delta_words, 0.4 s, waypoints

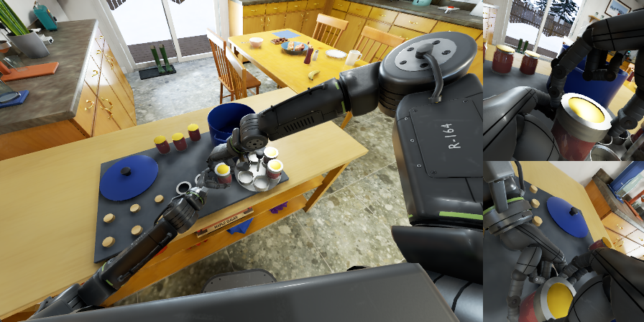R -63 457 323, 2 100 0, -97 2 25, 48, tips 13 9 104, 20 69 105, 6 70 105, -8 36 47, -18 35 43. L -65 501 323, 78 45 44, 49 0 -87, 62, tips 12 -2 105, 20 -77 105, 5 -77 105, -8 -33 52, -19 -34 46. Base. Camera 584, 0 78 62, 100 0 0

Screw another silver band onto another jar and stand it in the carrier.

R up 2 away 2 ccw 45 tipleft 1 close 15t503538488i498481497m499479494r500500500l500500500 L away 1 cw 26t500500500i500500500m500500500r500500503l500501503 B500500500
